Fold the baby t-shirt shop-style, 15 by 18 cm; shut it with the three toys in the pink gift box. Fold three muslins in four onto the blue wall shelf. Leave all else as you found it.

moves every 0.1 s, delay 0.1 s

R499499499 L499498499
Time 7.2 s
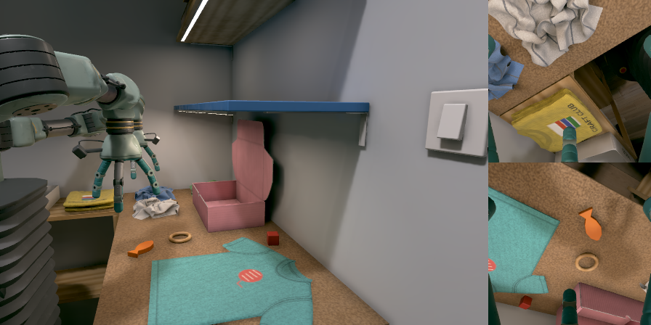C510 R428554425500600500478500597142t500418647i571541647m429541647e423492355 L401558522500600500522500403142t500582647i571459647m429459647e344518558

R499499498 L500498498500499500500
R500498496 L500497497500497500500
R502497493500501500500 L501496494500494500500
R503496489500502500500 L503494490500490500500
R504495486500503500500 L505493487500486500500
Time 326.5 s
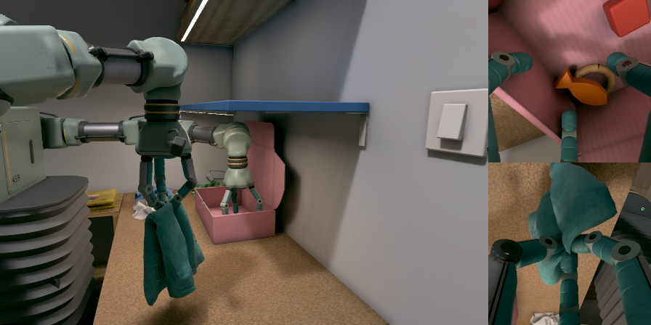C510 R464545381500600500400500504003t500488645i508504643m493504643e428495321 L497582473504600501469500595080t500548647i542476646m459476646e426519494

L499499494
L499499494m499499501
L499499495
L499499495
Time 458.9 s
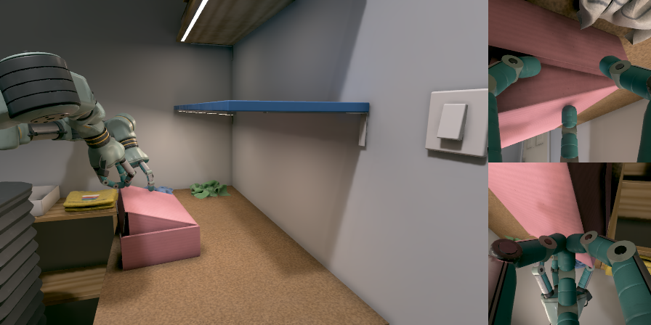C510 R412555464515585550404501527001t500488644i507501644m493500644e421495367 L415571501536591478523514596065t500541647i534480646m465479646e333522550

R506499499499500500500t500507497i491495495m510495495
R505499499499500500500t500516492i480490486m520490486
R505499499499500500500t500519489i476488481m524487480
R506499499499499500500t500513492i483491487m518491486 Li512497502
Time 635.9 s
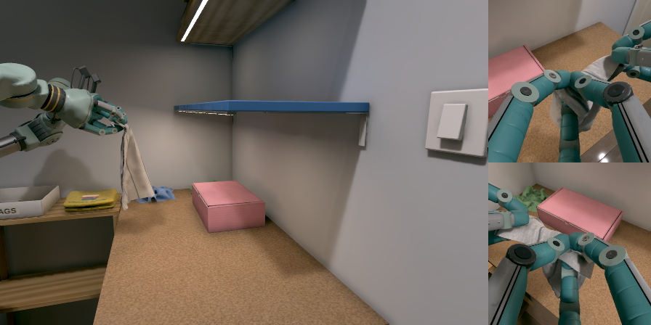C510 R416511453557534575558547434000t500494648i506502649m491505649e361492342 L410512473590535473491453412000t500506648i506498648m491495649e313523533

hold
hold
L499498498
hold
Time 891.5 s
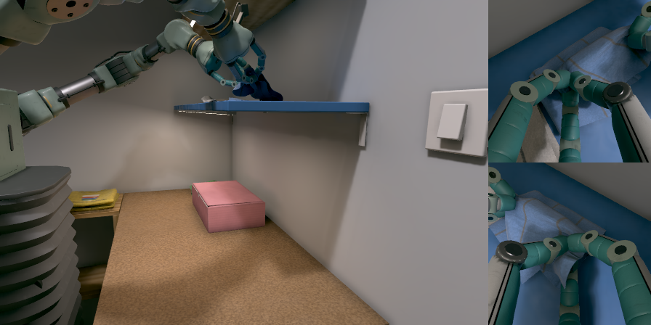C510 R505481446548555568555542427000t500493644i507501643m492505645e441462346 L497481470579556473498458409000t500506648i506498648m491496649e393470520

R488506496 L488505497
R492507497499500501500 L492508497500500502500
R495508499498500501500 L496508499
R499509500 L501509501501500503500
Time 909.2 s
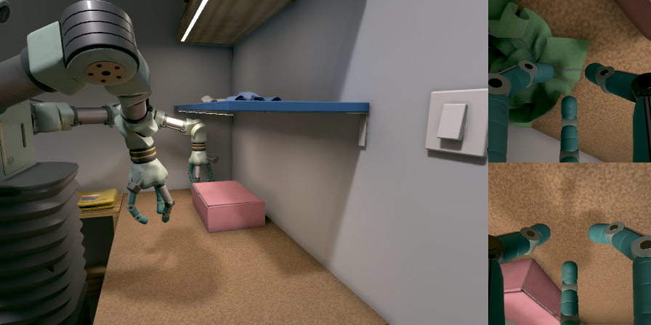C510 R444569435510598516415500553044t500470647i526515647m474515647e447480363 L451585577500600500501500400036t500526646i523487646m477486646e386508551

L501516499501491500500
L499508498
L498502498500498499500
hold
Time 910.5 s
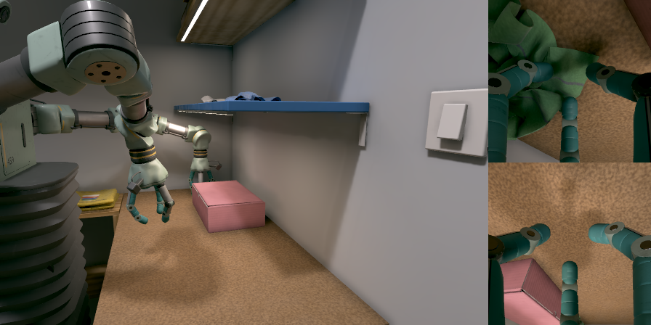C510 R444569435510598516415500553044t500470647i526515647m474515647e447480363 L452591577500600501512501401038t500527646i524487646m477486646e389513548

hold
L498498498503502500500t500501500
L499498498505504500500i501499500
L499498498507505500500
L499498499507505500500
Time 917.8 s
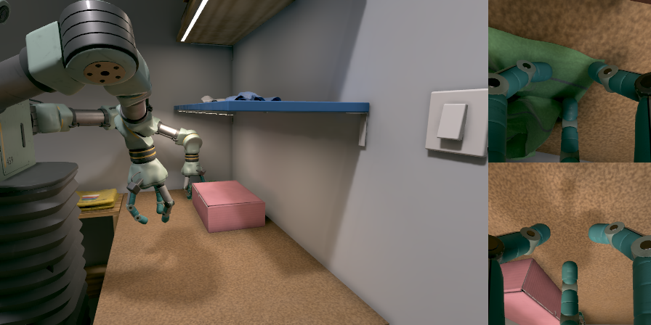C510 R444569435510598516415500553044t500470647i526515647m474515647e447480363 L443595574500600501463501407040t500529646i523486646m476486646e379511556

Lt500486495i484509493m516509493
L498502500t500487495i486508493m514508493
Lt500494499i495503498m505503498
L498500499t500500502i502499503m499499503
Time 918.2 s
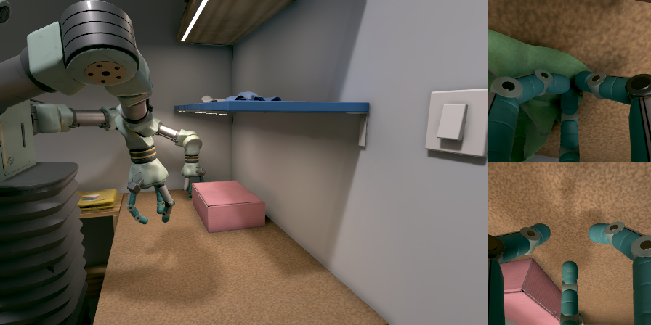C510 R444569435510598516415500553044t500470647i526515647m474515647e447480363 L443596574500600500463500407003t500513640i506496639m493496639e379511556

L498500499t500504504i505497505m496497505
L498502499t500505504i505497505m495497505
hold
L499504499
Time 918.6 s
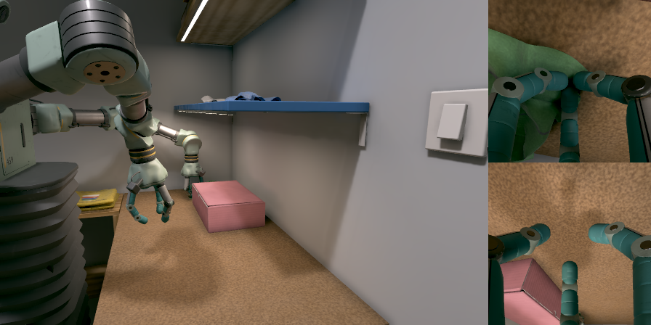C510 R444569435510598516415500553044t500470647i526515647m474515647e447480363 L443596574500600501463501407007t500513642i509495643m491495643e379511556

Lt500504504i504497503m496498503
L498504499t500505504m495497503
Lt500508503i507495503m492496503
L498504499t500511503i510494503m490494503
Lt500512503i511494503m489494503
Lt500512504i512493504m489493504
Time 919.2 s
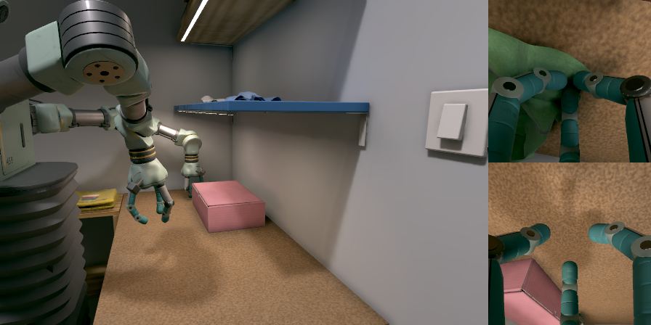C510 R444569435510598516415500553044t500470647i526515647m474515647e447480363 L443596574500600501463501407010t500514643i511494643m489494643e379511556

Lt500512504i512493504m489493504
L497504499t500510504i510495504m490494504
L497504499t500508503i506497503m493496503
L497504499t500501501i498501500m501501500
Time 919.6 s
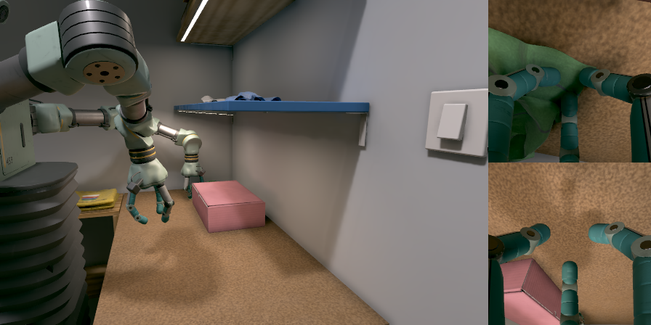C510 R444569435510598516415500553044t500470647i526515647m474515647e447480363 L443595574501600501463501407023t500520644i517490644m484490644e379511556

L497504499t500495499i492505497m507505497
Lt500492497i489507495m511507495
L497503499t500493498
Lt500493498i492505496m509505496
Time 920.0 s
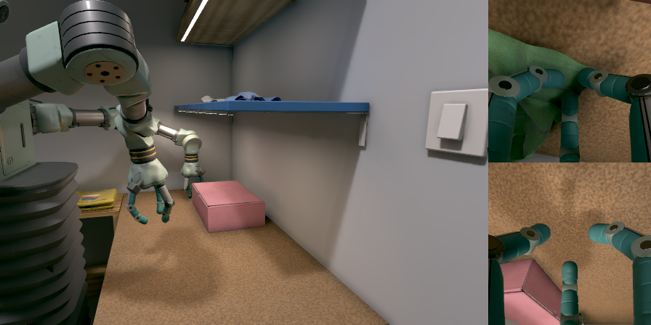C510 R444569435510598516415500553044t500470647i526515647m474515647e447480363 L443596574500600500463500407012t500517643i511494643m489494642e379511556

L498502500t500496500i496502499m504502499
Lt500496500i496502499m504502499
L498502500t500497500i497501500m503502500
L497503501t500496499i496502498m505502498
Lt500497500i497501499m504502499
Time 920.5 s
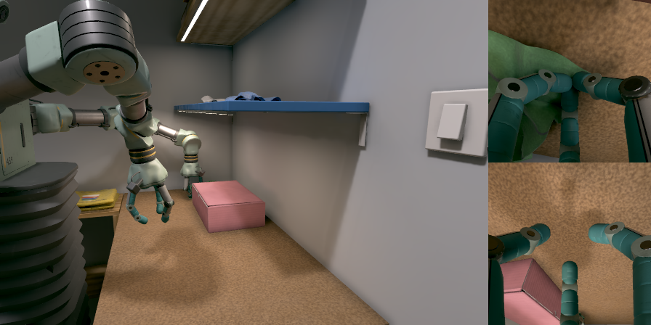C510 R444569435510598516415500553044t500470647i526515647m474515647e447480363 L442596574500600500463500407001t500511643i506497641m494496641e378511556

Lt500495498i494502497m506503497
L497503501t500495499
Lt500490496i488506493m511507493
L497503501m512507493
L496504501t500486492i483509488m517510488
hold
L496503501t500485491i482509486m519511486
hold
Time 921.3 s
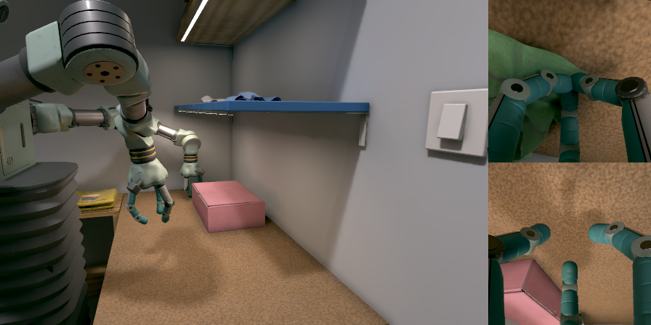C510 R444569435510598516415500553044t500470647i526515647m474515647e447480363 L442596574500600500463500407000t500509643i505498641m494496642e378511557

L496503501
hold
L496503501
hold
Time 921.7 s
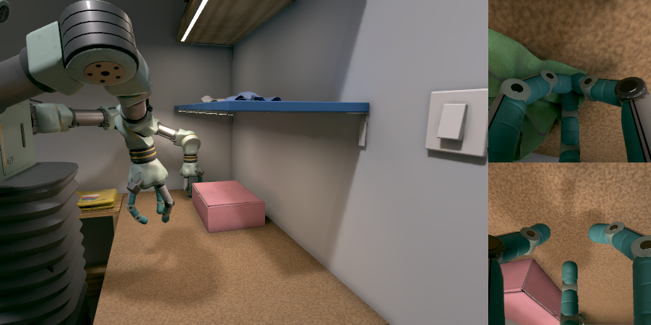C510 R444569435510598516415500553044t500470647i526515647m474515647e447480363 L442596574500600500463500407000t500508642i505498641m494497642e377511557

L496503500m519510486
hold
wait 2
L497504501
hold
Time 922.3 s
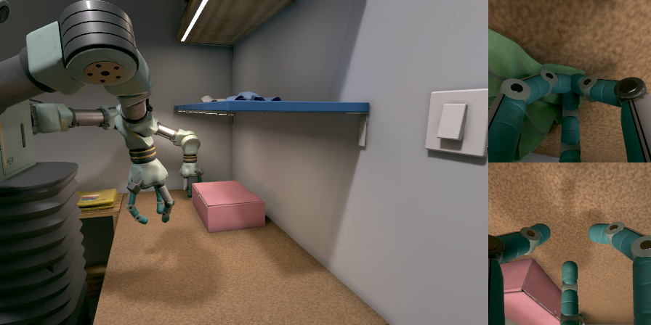C510 R444569435510598516415500553044t500470647i526515647m474515647e447480363 L442596574501600500463501407000t500507642i505498641m494498642e377511557

hold
hold
L493500499
L489497498
L487494497
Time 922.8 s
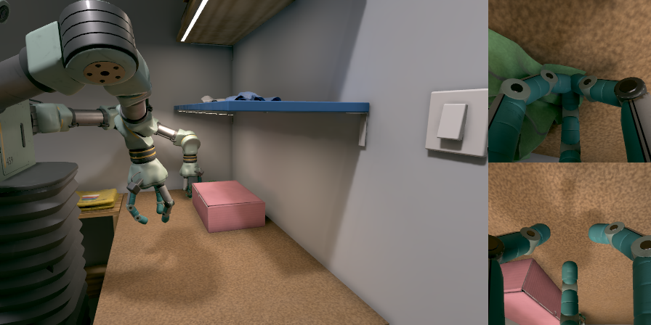C510 R444569435510598516415500553044t500470647i526515647m474515647e447480363 L441596574500600500463501407000t500507642i505498641m494498642e377511558

L488490495i481510486
L489488495
L489488495
L489490495t500505504i505496505m496496505
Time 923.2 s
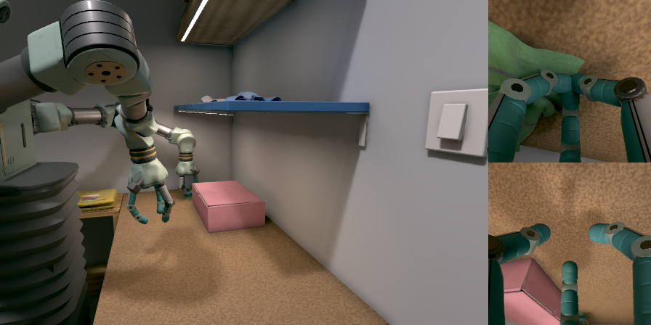C510 R444569435510598516415500553044t500470647i526515647m474515647e447480363 L437594573500600501463501407000t500508643i505499641m494498642e372508560

L493492496t500503504i503497505m497497505
Lm498498504
Lt500497501i498500502m502501501
Lt500496500i496502500m504502500
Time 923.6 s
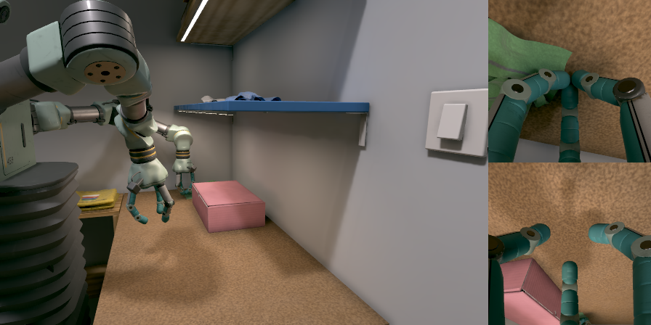C510 R444569435510598516415500553044t500470647i526515647m474515647e447480363 L434591572500600501463501407004t500511646i508496646m491495646e369506562

Lt500499500i500499500m501500500
Lt500503500i503498500m497498500
L500498499t500501500i501499500m499499500
L501498500500501500500t500504500i504498500m496497500
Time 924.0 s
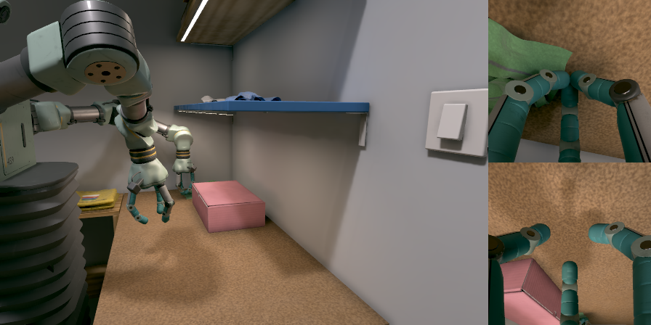C510 R444569435510598516415500553044t500470647i526515647m474515647e447480363 L434591572500600501463501407003t500510647i508495647m492496647e369506562

L503498500t500501500i502499500m499499500
L504497500500502500500t500506500i506497500m494497500
L505497500t500501500i501499500m499499500
L505497501500502500500t500507500i506496500m494497500
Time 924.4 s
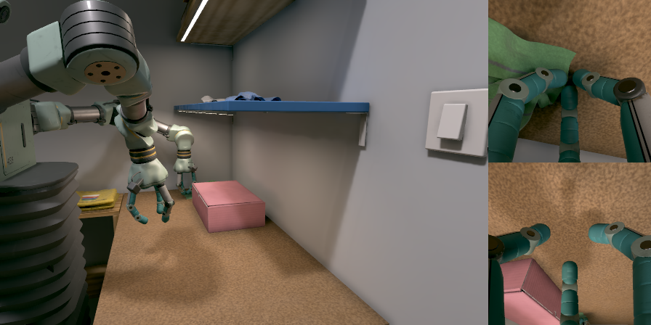C510 R444569435510598516415500553044t500470647i526515647m474515647e447480363 L435591573500600500462500408010t500513647i511494647m489494647e370506561

L505497501500502500500t500501500i501499500m499499500
L504497501t500507500i507496500m493496500
L504497501501502500500t500501500i501499500m498499500
L505498501t500508500i507496500m493496500
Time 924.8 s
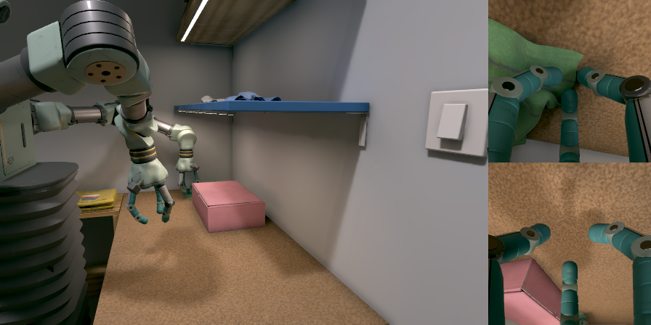C510 R444569435510598516415500553044t500470647i526515647m474515647e447480363 L438590574500600500460500409019t500518647i515491647m485491647e372506560

L505497501500502500500t500501500i501500500m499499500
L505497501500502499500t500508500i507496500m493496500
L505497501500502499500t500501500i501499500m499499500
L504497501500502500500t500507500i507496500m493496500
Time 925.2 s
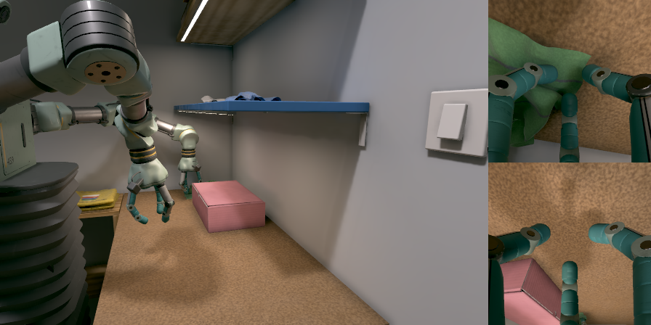C510 R444569435510598516415500553044t500470647i526515647m474515647e447480363 L440590575500600500457500410030t500523647i519489647m480488647e374507559

L504497500500502500500t500501500i501499500m499500500
L503497500t500506500i506497500m495497500
L502498500
Lt500503500
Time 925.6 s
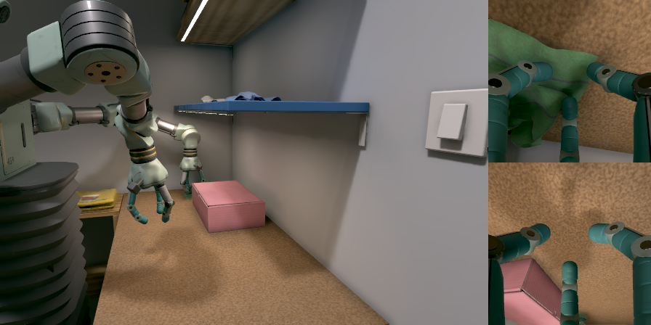C510 R444569435510598516415500553044t500470647i526515647m474515647e447480363 L442590575500600500455500411040t500528647i524486647m476486647e376507558

hold
L499498498
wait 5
L500498499
hold
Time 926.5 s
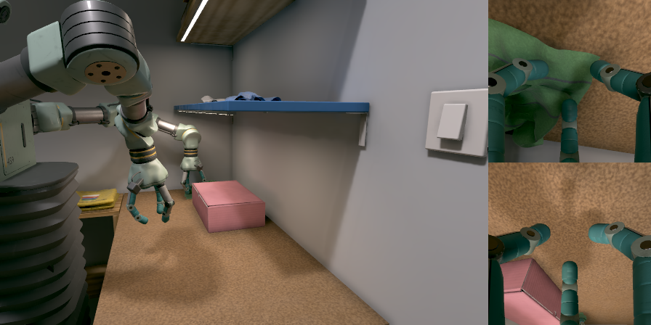C510 R444569435510598516415500553044t500470647i526515647m474515647e447480363 L442590575500600500455500411047t500531647i528484647m473484647e377507557

hold
hold
L498500499504500499500
L498502499506500497500t500501500m499500500
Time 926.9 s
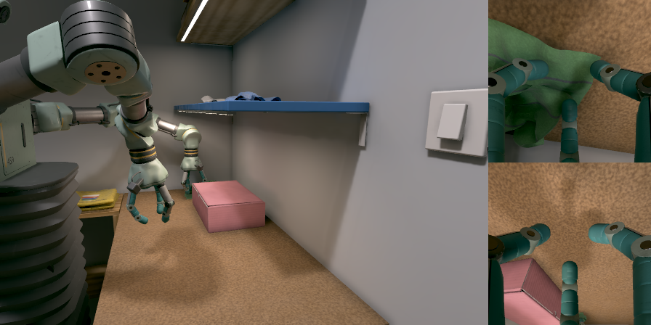C510 R444569435510598516415500553044t500470647i526515647m474515647e447480363 L443590575500600500455501411047t500531647i528484647m473484647e377508557

L497502499508500496500
L498502499507500496500
L499500498505500498500
hold
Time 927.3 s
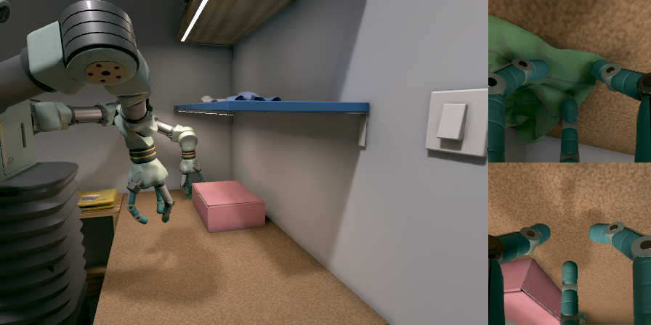C510 R444569435510598516415500553044t500470647i526515647m474515647e447480363 L442591576505599510455511411048t500532647i528484647m472484647e374506559

hold
hold
hold
L499500499
L499502499
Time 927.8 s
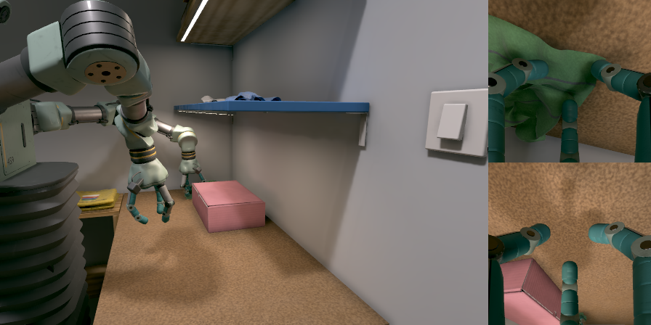C510 R444569435510598516415500553044t500470647i526515647m474515647e447480363 L442591576505599511455512411048t500532647i528484647m472484647e374506559

L499504499
L499503499
L499503499
L499503498
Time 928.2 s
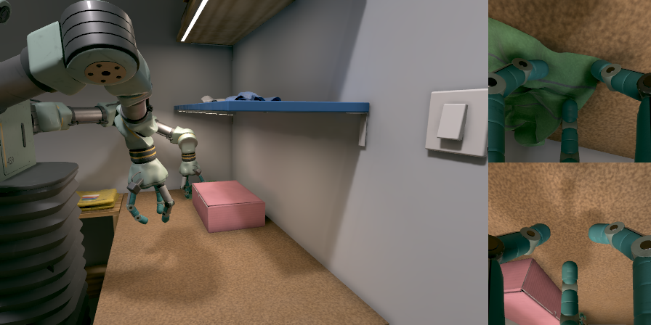C510 R444569435510598516415500553044t500470647i526515647m474515647e447480363 L442593576505599511455512411048t500532647i528484647m472484647e374507559

L499504498
L499503499
L499498499
hold
